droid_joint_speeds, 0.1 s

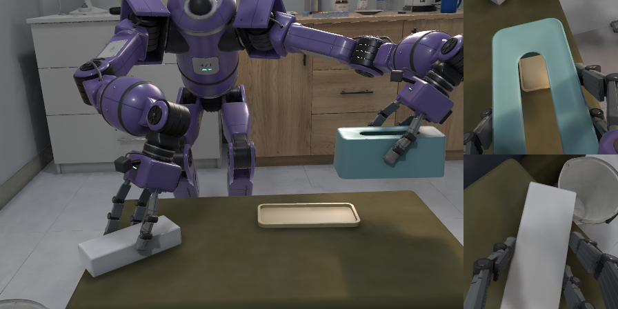R joints 116 40 -65 60 -131 90 99, 861 -124 43, 25 -34 -90, -80 -59 0, 74. L joints 90 75 -17 49 101 -106 85, 726 422 162, -2 -59 -81, -100 3 0, 99. Torso joints 65. Camera 1707 94 512, -94 -1 -34, 0 100 -4

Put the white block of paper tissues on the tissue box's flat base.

[0.07, 0.01, 0.03, 0.03, 0.06, 0.10, -0.02, 0.47, -0.01, 0.00, 0.00, 0.01, 0.00, 0.00, 0.00, 0.36, 0.000]
